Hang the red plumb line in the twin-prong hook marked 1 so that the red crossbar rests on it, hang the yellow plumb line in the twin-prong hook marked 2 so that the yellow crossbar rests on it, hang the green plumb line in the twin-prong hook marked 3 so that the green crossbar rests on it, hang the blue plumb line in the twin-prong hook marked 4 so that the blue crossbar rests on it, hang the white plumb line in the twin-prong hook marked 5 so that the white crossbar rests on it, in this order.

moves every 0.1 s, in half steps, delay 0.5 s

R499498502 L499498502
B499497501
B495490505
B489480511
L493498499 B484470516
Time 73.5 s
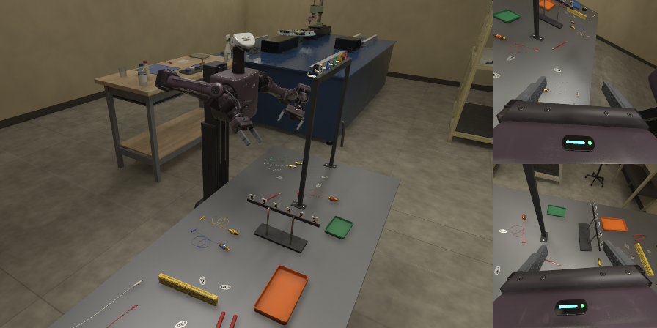C529 R515664589559561447454472416110e406615657 L565690707457547423410473534110e574685826

B480461519
B477453523
B475448526
B473444529
B472442530
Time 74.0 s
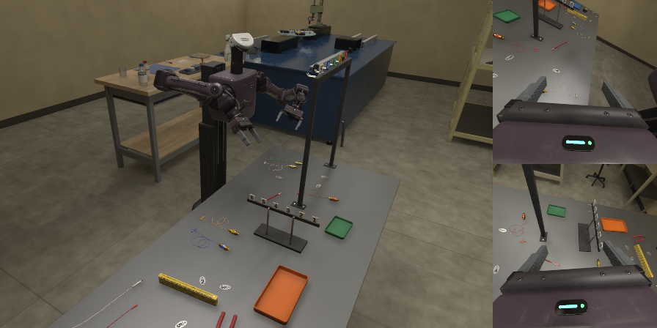C529 R513663587560562449456471415110e401615651 L559690705459546422409472531110e564684824

B471442530
B472443528
B474446527
B476451525
B479458522
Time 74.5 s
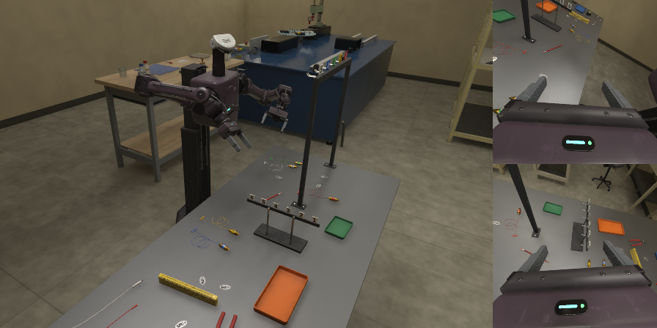C529 R502664571565562455465472411110e385615624 L536690694467547418406473522110e529684814

B483466517
B488475513
B492485508
hold
hold
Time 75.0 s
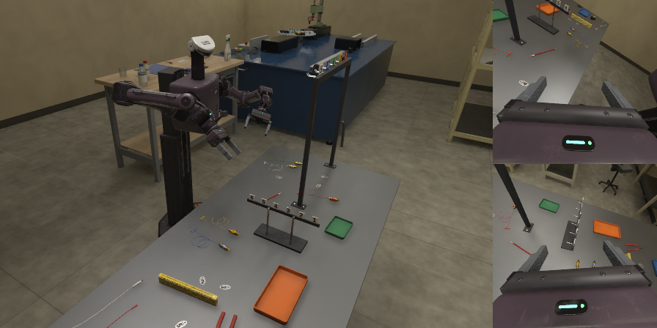C529 R493664556569562462474472408110e372615597 L515690681476547415405473512110e496684800

hold
hold
hold
hold
hold
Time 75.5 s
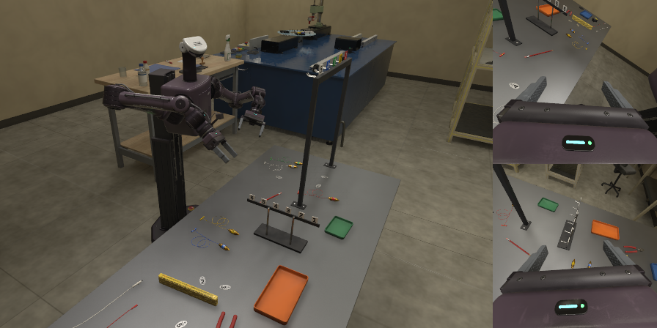C529 R491664552570562464477472407110e369615590 L510690678478547415404473510110e488684796

hold
L500500503500500500460
L500500500500500500460
L500500497500498500460
L508502491500492497460
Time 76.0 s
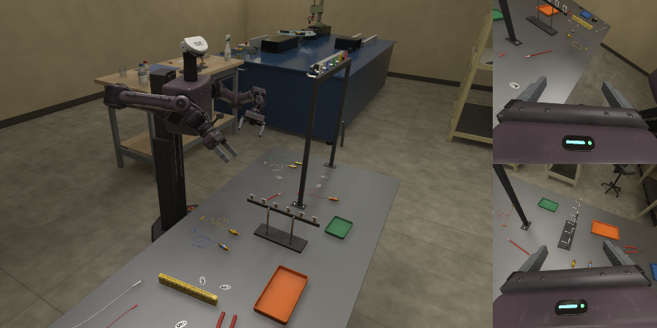C529 R491664552570561464477472407110e369615590 L510690678478547415404473510110e488684796

L515506484500488497460
L525512474502482496463
L535516464504474495500
L542518456504470495500
L547520453504466495500
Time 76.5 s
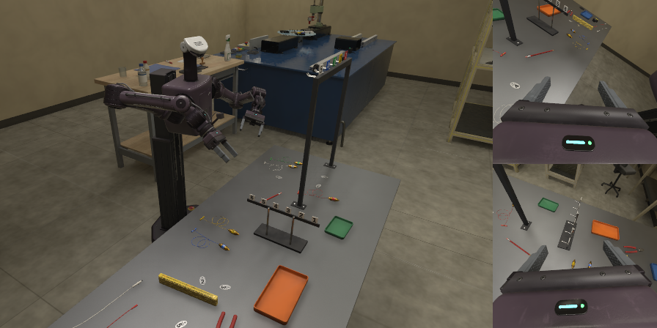C529 R492664552570562464477472407110e369615590 L511690677480547414404473507080e488685796

L549522451504466492500
L549522451504466492500
L549520451505464494500
L549520451505464494500
L549520451505466494500
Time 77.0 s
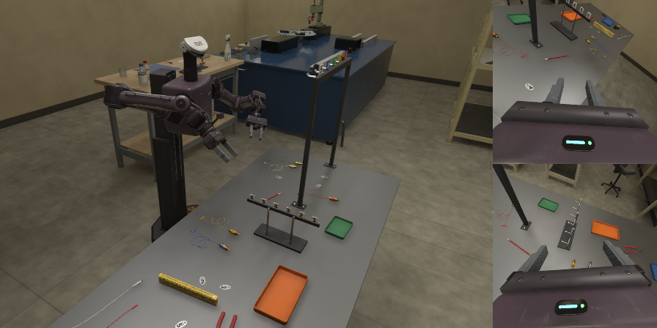C529 R492664552570562464477472407110e369615590 L520695668500550413404477487043e491689790

L549520451506466495500
L547520453506464495500
L547520453505464494500
L547522453506466495500
L550522453506466495500
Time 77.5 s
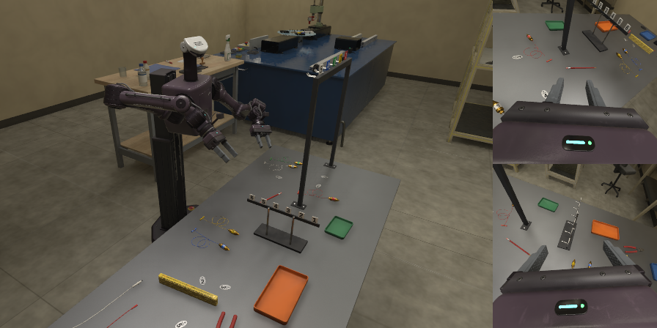C529 R492664552570562464477472407110e369615590 L534701654530553421412483456043e495696777

L549522451506464495500
L548522454506464495500
L548522454506466495500
L546524455508470497500
L543530460506474498500
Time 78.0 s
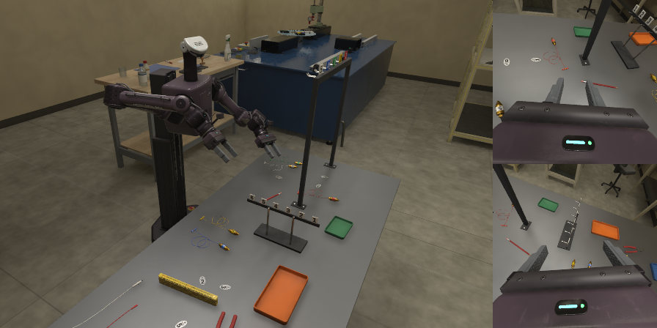C529 R492664552570562464477472407110e369615590 L547707640555556438430490430043e499701759

L540538467505478496500
L538550474503484498500
L536560481502490499500
L529562486
L524558489
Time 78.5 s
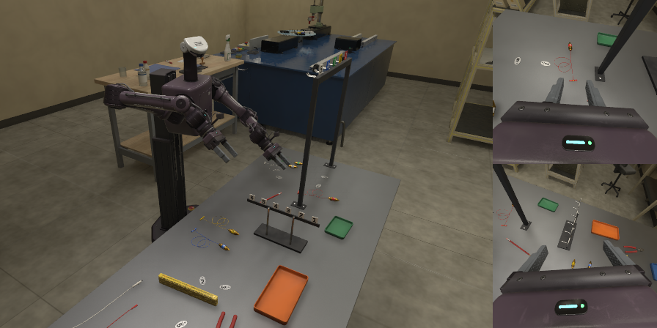C529 R492664552570562464477472407110e369615590 L561715626573558463456498410043e509691735

L518546494
L513532498
L506518498
L503508500
L500502503
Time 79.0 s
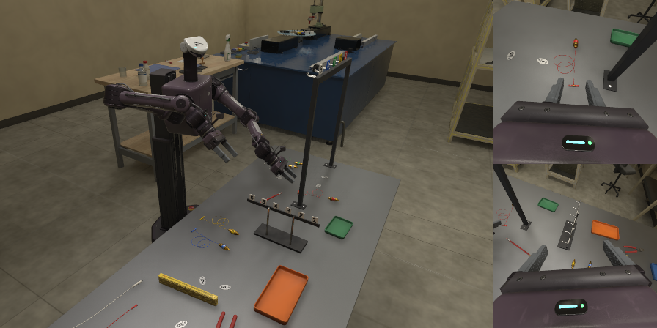C529 R492664552570562464477472407110e369615590 L570731620576558471464501407043e509688724

hold
hold
hold
hold
hold
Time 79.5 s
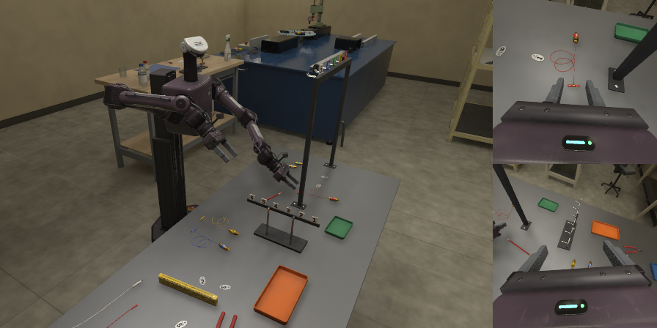C529 R492664552570562464477472407110e369615590 L573736619576557471464500407043e508688722

L498496504
hold
hold
L498498504
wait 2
L501500502
L504504502499498498500
L504506502
L503506500500498500500
L504506499
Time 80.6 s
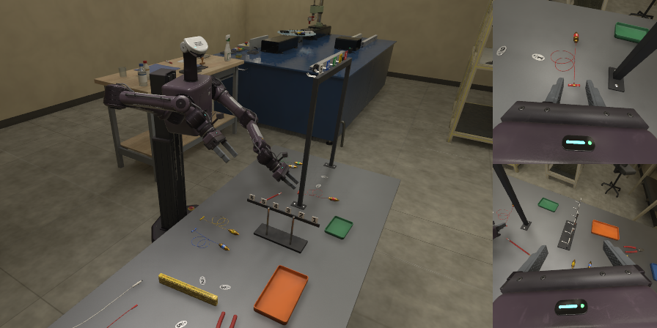C529 R492664552570562464477472407110e369615590 L572736619576557471464500407043e508688722

L504506499498498501500
L504506499498496501500
L504506502
L504506502499498498500
L504508502499498498500
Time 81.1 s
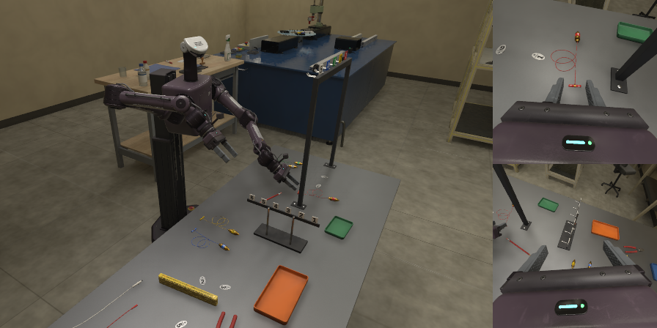C529 R492664552570562464477472407110e369615590 L574738619577557472465501406043e507688720

L503506500
L503506500
L502506499
L501506502
L501504502
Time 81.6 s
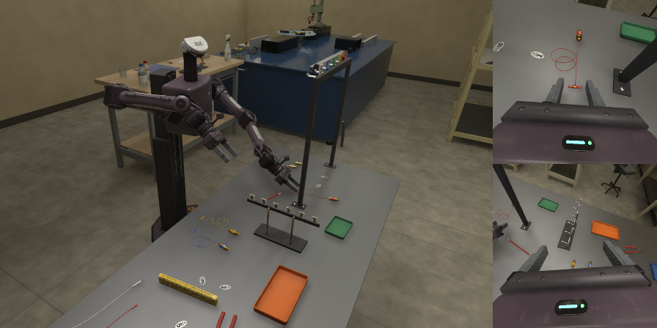C529 R492664552570562464477472407110e369615590 L575740618578557473468500405043e506688718

L501504502
L501502502
L501502502
L501504502
L501504502
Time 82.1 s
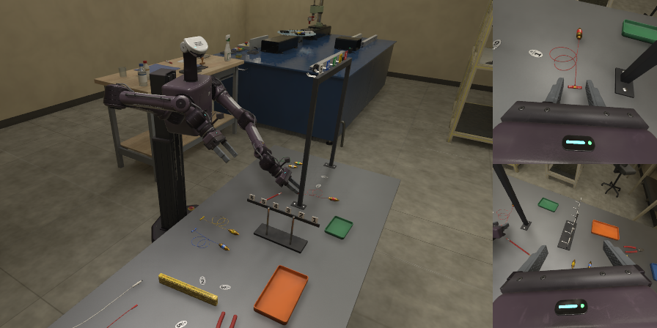C529 R492664552570562464477472407110e369615590 L576742618578557473468500405043e506688716

L500504503
L498502501
L501506502
L503508500
L500500503
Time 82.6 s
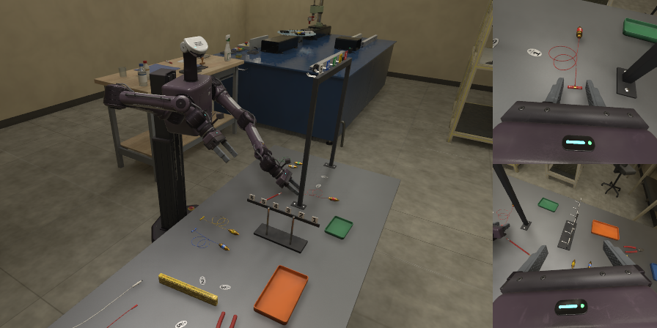C529 R492664552570562464477472407110e369615590 L577744618578557473468500405043e505688715

hold
hold
hold
hold
hold
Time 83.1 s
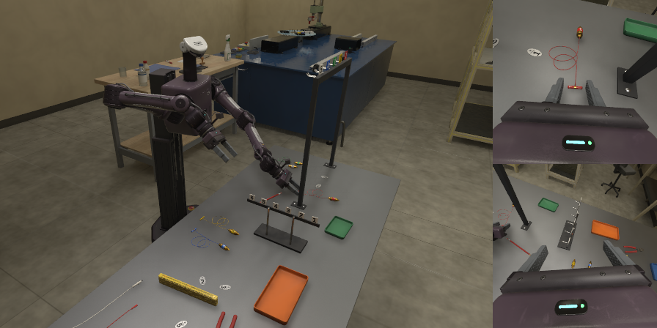C529 R491664552570561464477472407110e369615590 L577744618578557474468500405043e505688714

L498500501500500500479
hold
hold
hold
hold
hold
